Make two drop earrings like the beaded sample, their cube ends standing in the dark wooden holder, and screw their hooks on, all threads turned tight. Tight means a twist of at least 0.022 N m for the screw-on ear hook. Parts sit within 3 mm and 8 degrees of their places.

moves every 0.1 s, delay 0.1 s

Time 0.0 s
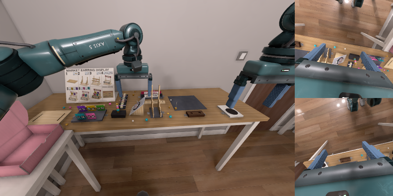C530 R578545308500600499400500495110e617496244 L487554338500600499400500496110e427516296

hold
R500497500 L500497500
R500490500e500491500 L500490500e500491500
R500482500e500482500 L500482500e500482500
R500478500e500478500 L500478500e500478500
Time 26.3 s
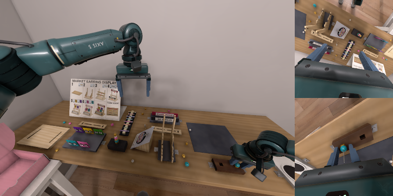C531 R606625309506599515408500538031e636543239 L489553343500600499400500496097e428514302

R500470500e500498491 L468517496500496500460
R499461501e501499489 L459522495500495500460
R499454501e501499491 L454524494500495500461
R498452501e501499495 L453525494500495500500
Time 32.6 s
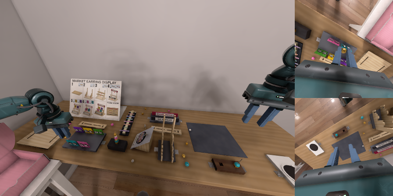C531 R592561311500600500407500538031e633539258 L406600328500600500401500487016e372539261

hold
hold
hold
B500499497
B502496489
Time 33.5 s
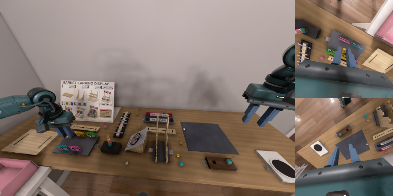C531 R595560309500600500409500541031e635538254 L411599332501600500400501490016e374538266

B515475436
B516473430
B517471426
B517470425
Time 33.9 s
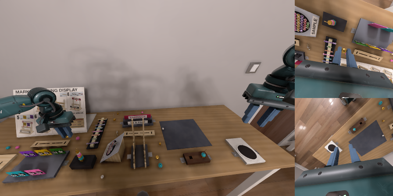C531 R596561309500600500409500541031e636539255 L412600332500600500401500490016e375539265

B517470425
R500500500 B516472428
B515474433
B513477440
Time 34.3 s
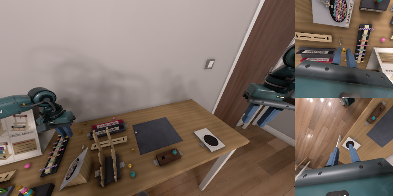C530 R594561312500600500409500541031e634539257 L411600334500600500400500490016e374539268

B511480448
B509484459
B507489470
B505493482
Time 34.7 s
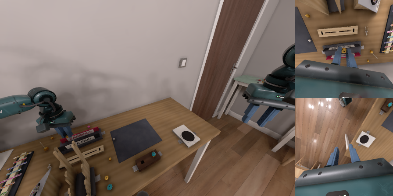C532 R591562311499600500407499538031e633540256 L407601327500600500401500487016e373541262

hold
hold
hold
hold
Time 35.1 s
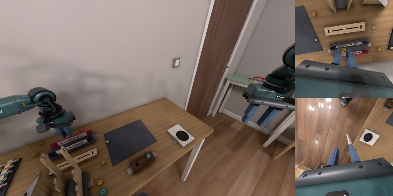C531 R590563311500600500407500537031e632541257 L406601326500600500401500486016e371541259

hold
hold
hold
L505500499
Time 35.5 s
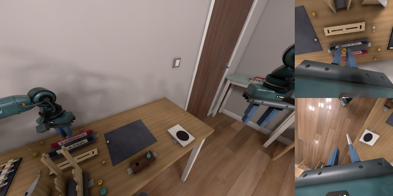C531 R591563311500600500407500537031e632541258 L406601326500600500401500486016e372541259

L513500499
L524501498
L534502497
L544502496
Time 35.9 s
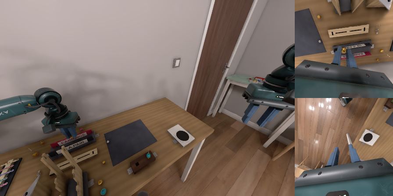C531 R591563311500600500407500537031e632541258 L414602325500600500401500486016e373541261

L550502496
L552502496e517495528
L552502495
L552501495
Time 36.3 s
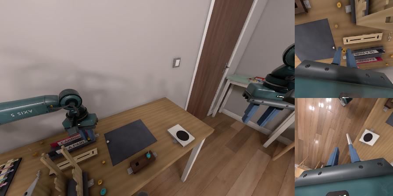C531 R591562311500600500407500537031e632541258 L436602324500600500401500486016e378540272

L553502495
L553502495
L553502495
L552502496
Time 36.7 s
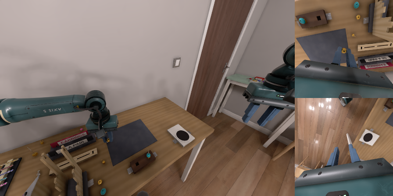C531 R591562311500600500407500537031e632541258 L456603322500600500401500486016e390539286

L552502496
L552502495e541498525
L552502495
L549502496
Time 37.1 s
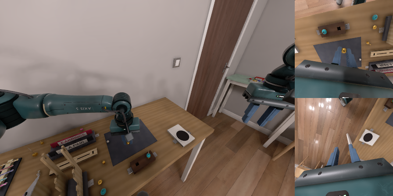C531 R591562311500600500407500537031e632541258 L479604319500600500401500486016e407540298

L544503496
L536505497
L527507497
L515508499
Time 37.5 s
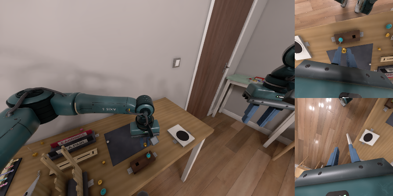C531 R591563311500600500407500537031e632541258 L500606318500600500401500486016e425541305

L506508500
L501505500
hold
hold
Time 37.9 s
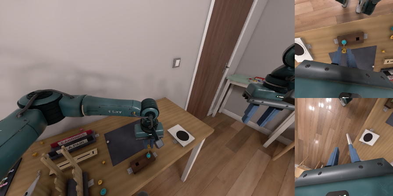C531 R591562311500600500407500537031e632541258 L503609317500600500401500486016e429543306

hold
L500505500
L500511501
L500512501
L499509501
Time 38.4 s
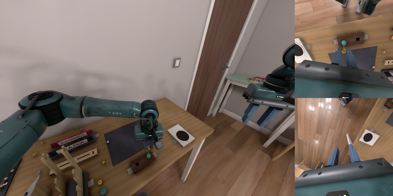C531 R591562311500600500407500537031e632541258 L503611317500600500401500486016e429544306

L499506500
hold
L500500500
hold
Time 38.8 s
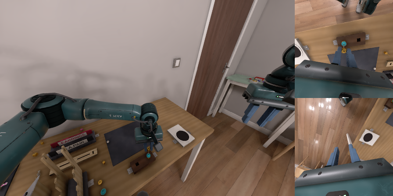C531 R591562311500600500407500537031e632541258 L502614318500600500401500486016e429545306

hold
L500500500
L500502500
L500503500
L500504500
L500505500
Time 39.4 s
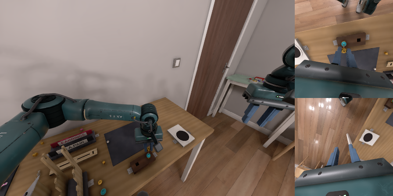C531 R591562311500600500407500537031e632541258 L502615318500600500401500486016e429546306

L500505500
L500505500
L500505500
L500505500
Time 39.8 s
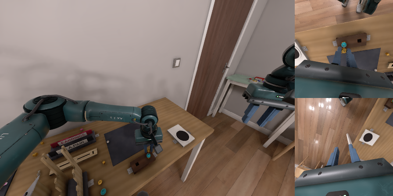C531 R591562311500600500407500537031e632541258 L502617318500600500401500486016e429547306

L500506500
L500506500
L500505500
L500505500
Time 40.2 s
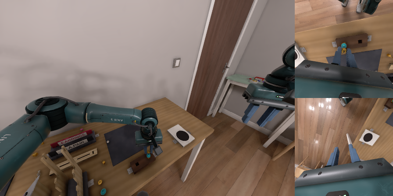C531 R591562311500600500407500537031e632541258 L502619318500600500401500486016e429548306

L500505500
L500505500
L500505500
L500505500
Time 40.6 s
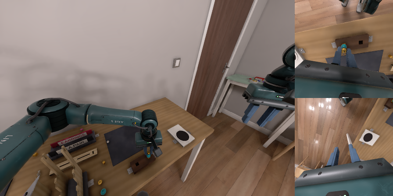C531 R591562311500600500407500537031e632541258 L502621318500600500401500486016e429549306

L500505500
L500505500
L500505500
hold
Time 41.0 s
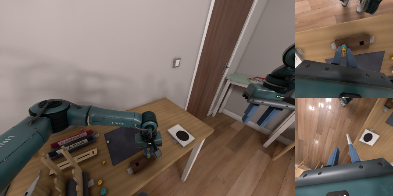C531 R591562311500600500407500537031e632541258 L502624318500600500401500486016e430551306

hold
hold
L500500500500500500512
hold
hold
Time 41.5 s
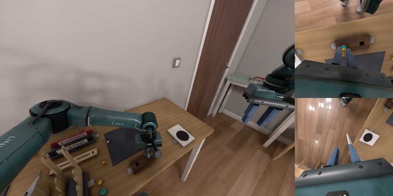C531 R591562311500600500407500537031e632541258 L502624318500600500401500486016e430551306

hold
L500497500
L500491500
L500482500
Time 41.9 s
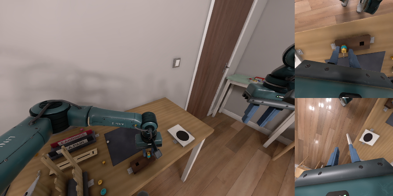C531 R591562311500600500407500537031e632541258 L502624318500600500401500486028e430551306

L499473500
L494471502500498500500
L485477503500495500500
L473487506500492500500
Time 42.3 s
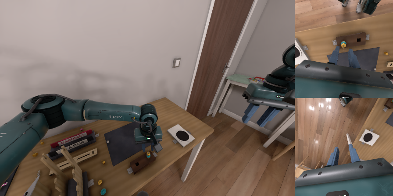C531 R591562311500600500407500537031e632541258 L501613318500600500401500485028e428545306

L461495509500488500500e467492490
L453499511500485500500
L448500511499484500500
L447500510499484500500
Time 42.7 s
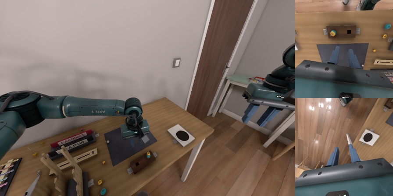C531 R591562311500600500407500537031e632541258 L486610321500600500405500468028e414542301

L446500510500483500500
L447500509500483501500
L447500508500483501500
L446500507500484500500
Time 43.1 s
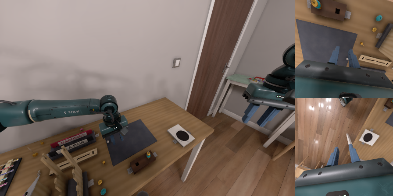C531 R591562311500600500407500537031e632541258 L462610326500600500416500446028e396542291

L446500505500484500500
L446500504500483501500e474498471
L447500504500483501500e477497471
L447500503500483500500e480499472
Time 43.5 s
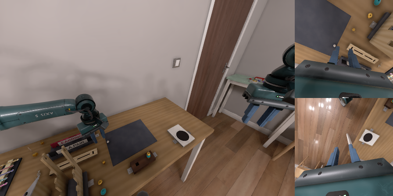C531 R591562311500600500407500537031e632541258 L438610328500600500433500426028e383543278

L446500501500483500500
L445500500500484500500
L446501499500484500500
L447500499500483501500
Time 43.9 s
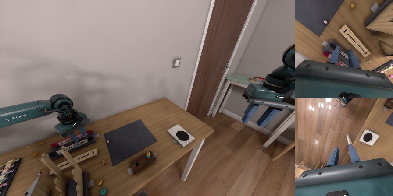C531 R591563311500600500407500537031e632541258 L418610329500600500451500413028e375543266

L446500498500483501500
L447500496500484500500
L446500495500483500500
L447500494500483500500
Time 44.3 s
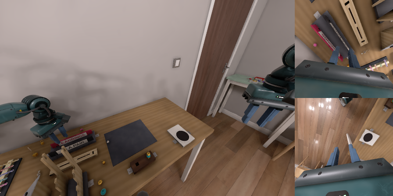C531 R591563311500600500407500537031e632541258 L391610328500600500477500403028e370544256

L447500493500484500500
L449500493500485501500
Re499500500 L451500493500485501500e499497494
L458502493500487500500
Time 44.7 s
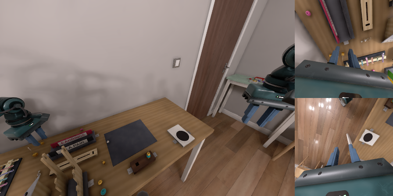C531 R591563311500600500407500537031e632541258 L370610325501600500499500400028e369545250

L467504495500489500500
L479508496500493501500
L490509499500497501500
L496507500
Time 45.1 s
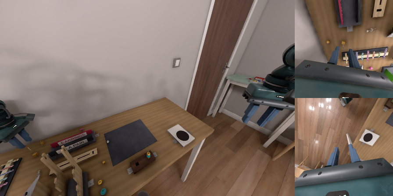C531 R591562311500600500407500537031e632541258 L353612323500600500519500402028e368544250

hold
hold
hold
L500504500
L500510500
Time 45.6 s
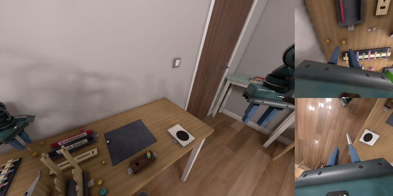C531 R591562311500600500407500537031e632541258 L352613322500600500519500402028e369545250

L500519499
L500526500
L500527500
L500526500
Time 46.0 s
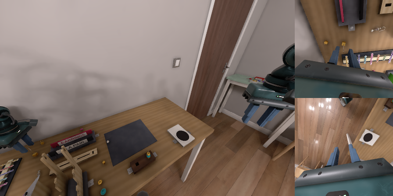C531 R591562311500600500407500537031e632541258 L352621322500600500519500402028e369547251

L500522500
L500518500500501500500
L500513500
L500509500
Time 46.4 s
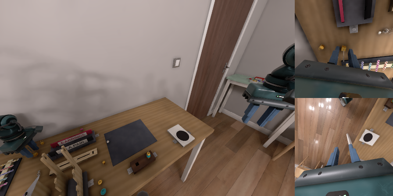C531 R591562311500600500407500537031e632541258 L352631322500600500519500402028e370549254

L500505500
hold
hold
hold
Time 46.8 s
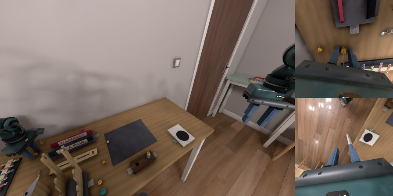C531 R591562311500600500407500537031e632541258 L352634322500600500518500402028e370550255

L500499500500500500480
hold
hold
hold
hold
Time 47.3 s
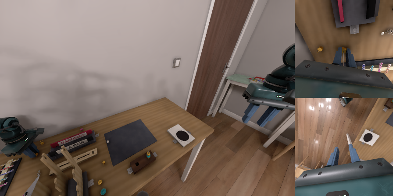C531 R591562311500600500407500537031e632541258 L352633322500600500518500402013e370550255

hold
L500497500500500500495
L500492500
L500482500
L501470500
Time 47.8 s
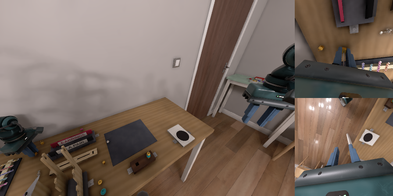C531 R591562311500600500407500537031e632541258 L352631322500600500518500402013e370550254

L507464502
L515464504500502500500
L525471508500506500500
L536482512500510500500
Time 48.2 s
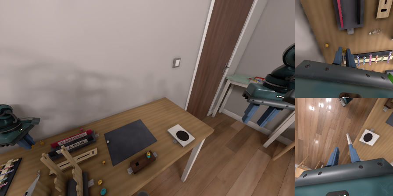C531 R591562311500600500407500537031e632541258 L356616324500600500516500401013e369546251

L545491514500512500500e503494511
Re500500500 L550498514500512500500e505495515
L552501513500513499500e506497517
L552502511500513499500
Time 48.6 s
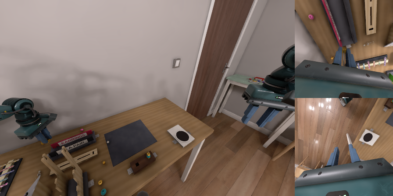C531 R591563311500600500407500537031e632541257 L376613330499600500498500400013e370545255

L552500510500513500500
L553501507500513500500
L553501505500513500500
L553501502500513500500
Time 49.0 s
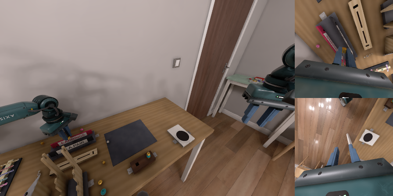C531 R591563311500600500407500537031e632541258 L399613333499600500478500402013e373544263

L553501500500513499500
L553502498500513499500e514496521
L553502495500513500500
L552501493500513500500
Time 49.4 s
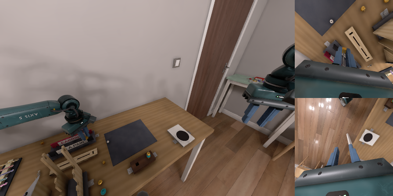C531 R591563311500600500407500537031e632541258 L423614333500600500459500409013e378543272

L552501490500514500500
L552501488500514500500
L551501486500513499500
L551501484500513499500
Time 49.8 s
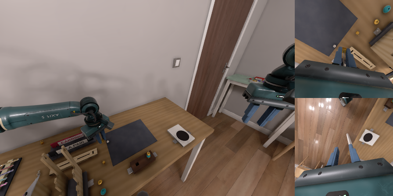C531 R591562311500600500407500537031e632541258 L443614329499600500443500418013e386543282

L550501482500513500500
L549501480499513500500e528499523
L548501479499513500500e530498522
L547501477500512500500
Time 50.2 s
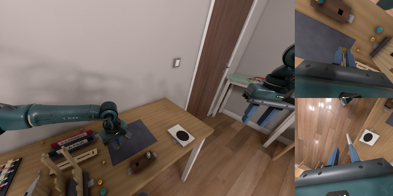C531 R591562311500600500407500537031e632541258 L468614320500600500426500432013e397544292

L543504477500512500500
L537508479500512499500
L527514485500508499500
L517520491
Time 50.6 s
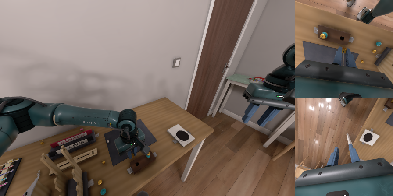C531 R591562311500600500407500537031e632541258 L485617311500600500416500446013e411545300

L509520496500501500500
L503514498
L500508499
L500503500
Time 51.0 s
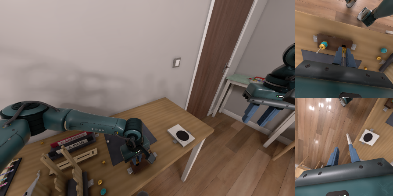C531 R591562311500600500407500537031e632541258 L489624309500600500415500448013e416550302

hold
hold
hold
L500503500
L500506501
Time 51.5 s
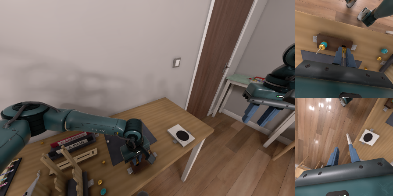C531 R591562311500600500407500537031e632541258 L489625309500600500415500448013e416550302

L500507501
L500506501
hold
hold
